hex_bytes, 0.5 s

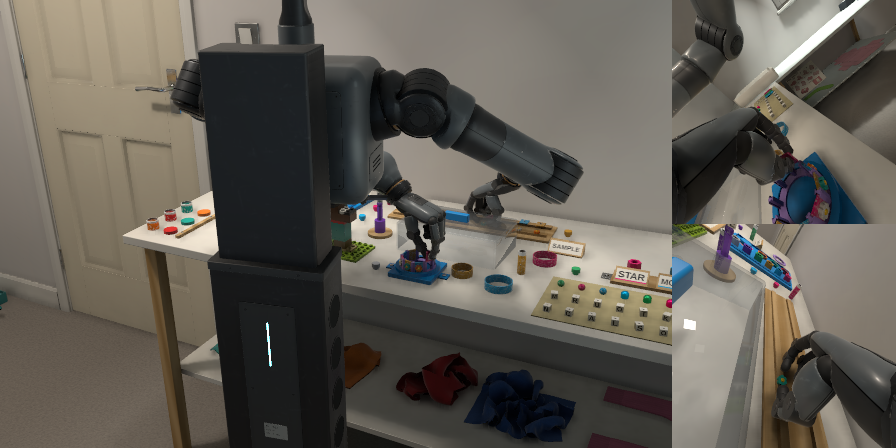R 355 710 1711, -1 100 1, -57 -1 82, 10, tips 17 27 107, 26 65 109, 6 44 75, -13 40 67. L 184 664 1446, 18 97 -14, -80 23 55, 0, tips 17 -37 123, 24 -57 124, 6 -45 63, -14 -43 56. Base. Camera 725, -1 38 93, 100 3 0

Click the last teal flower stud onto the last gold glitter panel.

80B7F97F4800800800F9D8018357FF8037AB7FB8008008008008008008057F0799800800800FFF800800800800800800800800800800800800800800800
